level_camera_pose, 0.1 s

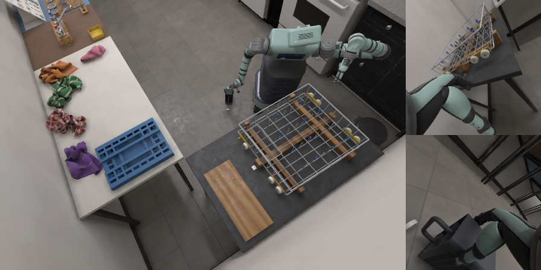R 91 1908 1429, -1 100 7, -98 -2 20, 70, tips 12 -1 105, 20 83 106, 5 80 106. L 713 1147 936, 0 100 0, 39 0 92, 81, tips 12 10 103, 20 -89 104, 5 -89 105. Base. Camera 2101, -9 89 44, 100 10 0
R523977607499600507402498520070t500500500i500500500m500500500 L678787484500600500539500592081t500500500i500500500m500500500 B500500500

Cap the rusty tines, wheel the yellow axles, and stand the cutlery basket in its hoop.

R523976607500600507402498520055t501532498i499489502m500479498 Li500501500
